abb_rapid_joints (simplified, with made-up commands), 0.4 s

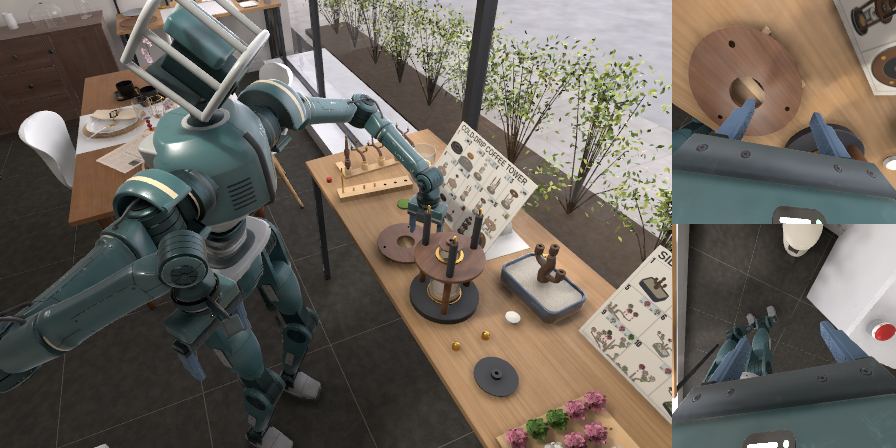R joints 99 94 -73 133 -72 110 48, 268 -369 431, 0 0 -100, -12 -99 0, 97. L joints 51 60 -79 85 -108 66 106, 435 385 87, 0 1 -100, 98 -19 0, 77. Torso joints 492. Base. Camera 651 -659 1053, -34 67 -66, 91 40 -7
T_ROB_R: MoveAbsJ [99.4,94.5,-72.9,132.7,-72.2,109.5,48.2], v10, fine, tool0;
T_ROB_R: g_MoveTo 96.8;
T_ROB_L: MoveAbsJ [50.8,60.5,-78.5,85.4,-108.3,66.0,106.3], v10, fine, tool0;
T_ROB_L: g_MoveTo 77.2;
Set_torso [492.2];
Set_base [0.0,0.0,0.0];

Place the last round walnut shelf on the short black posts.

T_ROB_L: MoveAbsJ [47.2,56.0,-79.6,79.4,-110.3,61.1,105.9], v150, fine, tool0;
Set_base [0.0,0.1,0.0];
